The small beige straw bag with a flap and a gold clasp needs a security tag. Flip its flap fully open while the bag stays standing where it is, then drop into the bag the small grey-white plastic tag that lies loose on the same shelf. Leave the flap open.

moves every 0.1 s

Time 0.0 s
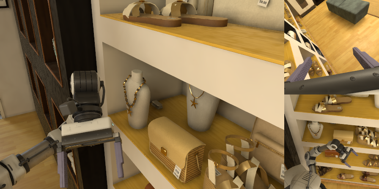C525 R476598339516566426401514491110e437628432

hold
R498495499496503503500
R495487497489508508500
R493479497483513512500
R492475497480516514500
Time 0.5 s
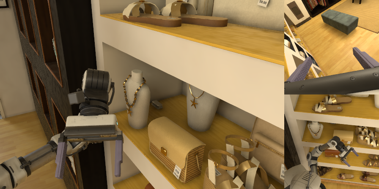C525 R474591338499553415400502502110e440632430

R492473499478518515500
R493472502478519515500
R494473505478520515500
R495474507479521515500
R496475509479521514500
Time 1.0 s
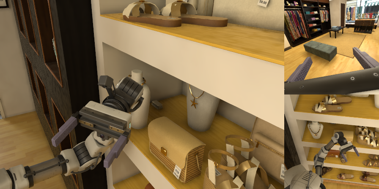C525 R471577340459513410409484539110e451644418

R497476511479522513500
R498478512480523513500
R500480512481524512500
R500482512481524511500
R500483513481525509500
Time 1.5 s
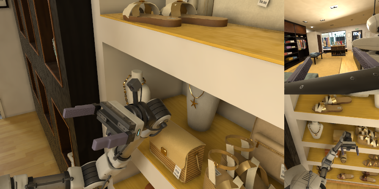C525 R470567346428473436437488577110e460654402

R500485514482526508500
R500487513482527507493
R501489514482527506500
R502490514482527505483e510505461
R504492515482527505500
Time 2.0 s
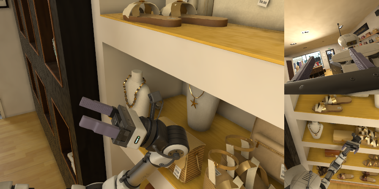C525 R470560353413452487480511597093e467658381

R505494515482527504490
R507498516481527504500
R509500517481526504489
R511503519481526504500
R513506520480526503490
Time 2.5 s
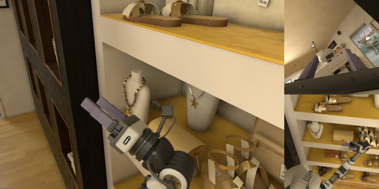C525 R475560363424451543522543588065e469660360

R514509521479526502500e498500466
R515511522479526502489
R515514523480526501500
R515517523480526500491
R515520522480525498500
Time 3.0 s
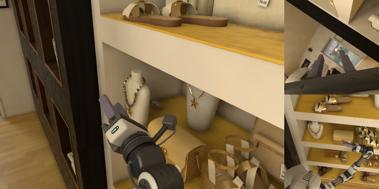C525 R482566374456474586554569549042e467660344

R516521522480525497491
R516523521481524496500e495499481
R517525520481524495491e495500484
R517527518482523494500e495501485
R517528515482522493492e494503485
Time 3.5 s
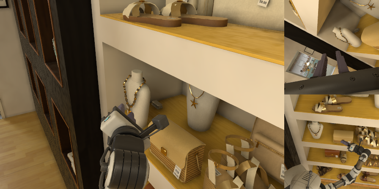C525 R491579385495507600570571498018e465660333

R517529513483521492500
R517530511484521491493
R517531510484520490500
R516531508485519489491
R515531506485519488500e493513495
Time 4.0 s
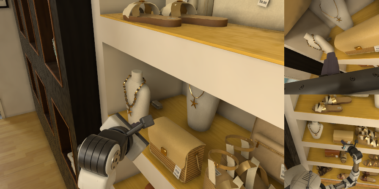C525 R499594390533531589572552455000e461663327

R514531504486518488500
R512531503486517487500
R510531501486517486500
R506529500487516484500
R503528499487514483500
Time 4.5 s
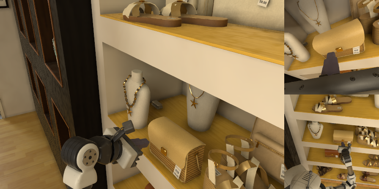C525 R504610391566536565563520425000e455673325

R500525497488512484500
R498521497490510486500e484524502
R497514498493507491500e489518504
R498506499497503496500
R500501499
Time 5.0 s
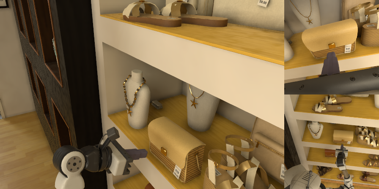C525 R504617390580531552555500416000e449683325

hold
hold
R506507505501500499500
R515518511502500496500
R523527516504500494500
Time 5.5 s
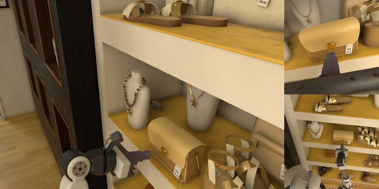C525 R508622393581527553555500416000e447687327

R526530518504500493500
R524525517504500494500
R522516515503500495500
R518507512
R514502509
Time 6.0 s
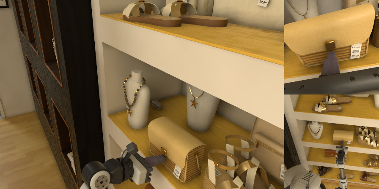C525 R519631401582518554555500416000e439698335

R508500505
R503500503
R500497501
R499493499
R496489497
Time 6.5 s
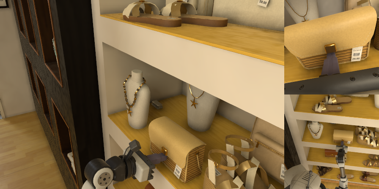C525 R520629401582518554555500416000e441697335

R494487495
R492483495
R491480494
R492478495
R494477496
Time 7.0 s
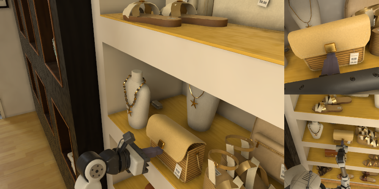C525 R516620399582518554555500416000e445691332

R496482497
R498491499
hold
hold
R501498500
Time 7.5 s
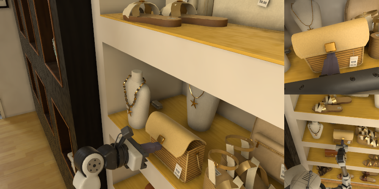C525 R515616398582518554555500416000e448687331

R501487500501500499500
R503474501501500498500
R507466505502500497500
R513463509502500497500
R520465513502501497500
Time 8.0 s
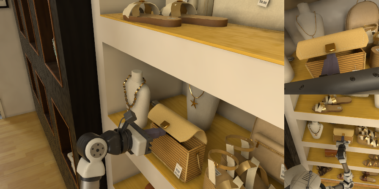C525 R519602401583514554555500416000e456677331

R525469515
R528475518501500498500
R531480519
R532489521500500500500
R532498521498500502500
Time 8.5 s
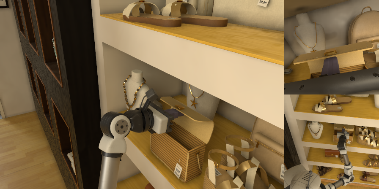C525 R534592411583513554555500416000e464664338

R528506518496500505500
R523511514494500509500
R517514509494501510500
R512514508495501509500
R508513505496500507500
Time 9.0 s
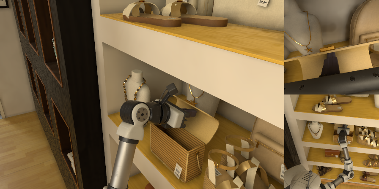C525 R544597417580529552554500416000e468655343

R506512503496500506500
R503510502496500505500
R502508502497500504500
R501505501
hold
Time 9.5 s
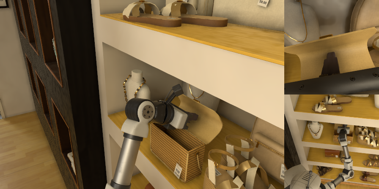C525 R546601418578537551555500416000e469652343

R500501500500500501500
hold
hold
R488495492500500499510e498505497
R476489485501500498514
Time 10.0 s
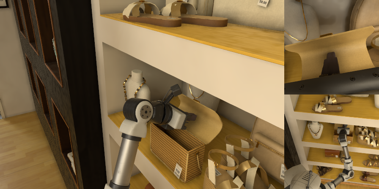C525 R543600416578537551555500416000e469653343

R471487487502499497500
R473488498502497496530
R472490514503494495500
R468489528505491494538
R462487537506489494500
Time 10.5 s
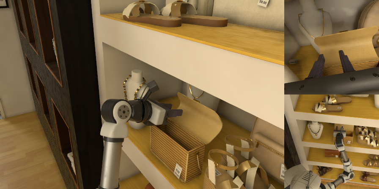C525 R527594421575527560562500422046e468656342

R459485541506488493527e501509517
R458485542506488493500e502507521
R458486543507488493518
R458486542507488493500
R459487541507488494500
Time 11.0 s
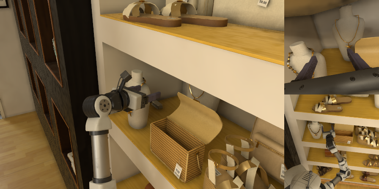C525 R505587442563510577577500436081e468660351

R460487541508488494500
R462487540508489495500
R468490534507490495500
R475492526505493496500
R487496514503496498500
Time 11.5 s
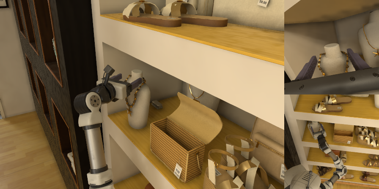C525 R489582458551496586586500449081e468662362

R495498505
hold
hold
R509500510
R517500520
R520500525
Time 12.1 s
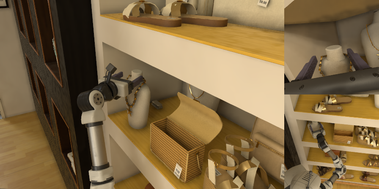C525 R491581463550496587587500450081e468661365

R517500522
R513499518
R509499514
R505499508
R502500503
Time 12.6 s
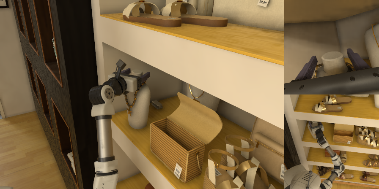C525 R497581471550496587587500450081e469658370

hold
R500500500500500500460
hold
R500500499
hold
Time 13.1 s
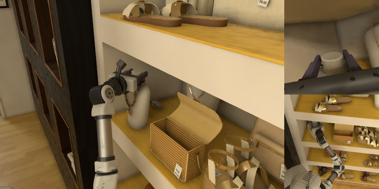C525 R498581471550496587587500450054e469658370

hold
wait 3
R496498503500501500500e499499507
R490495506500503500500
R482494510500505500500
R478495511501507500500
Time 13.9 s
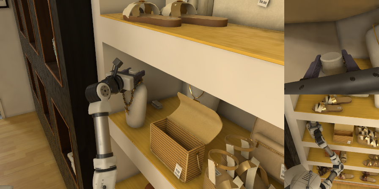C525 R494580473553497585585500447054e468657373

R483500508
R491505505500502499522
R499504501500501499500
hold
hold
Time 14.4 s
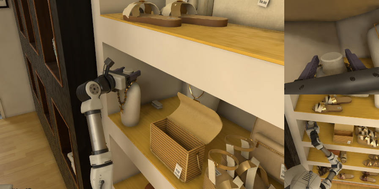C525 R490581476557496582582500443076e468658377

hold
hold
hold
hold
hold
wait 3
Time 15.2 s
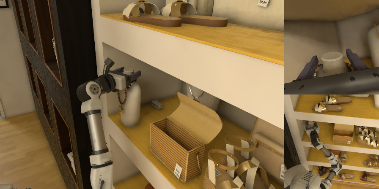C525 R490581476557496582582500443076e468658377

R491500488
R484499476
R484498471
R491497474
R505495475498501499500
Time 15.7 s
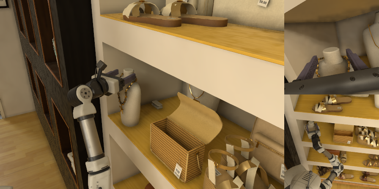C525 R484581466557496582582500443076e468659371

R520493474497501498500
R532495473496501497500
R538500474495500497500
R541507478493499498500
R542513484492498499500
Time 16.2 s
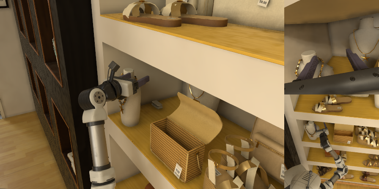C525 R500580453558500582581491443076e469658359

R540520494491497501500
R537524502490497503500e501497496
R533526511489496505500
R529527517488495507500
R524525522487495508500
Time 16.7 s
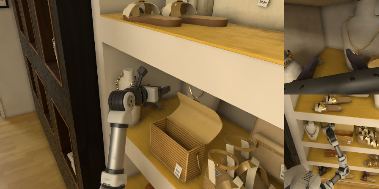C525 R518592455551518584586486450076e470655357

R520524525487495508500
R515521527488495508500
R512519527489495508500
R508516528489494508500
R506514528489494507500
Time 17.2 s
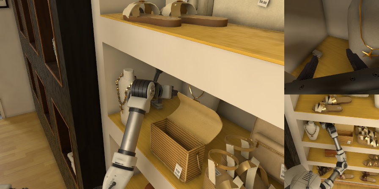C525 R526602469539542582592489462076e472643366

R504513528489493506500
R502513529489493505500
R499514531489491505500
R497516533489490504500
R495518535491489503500
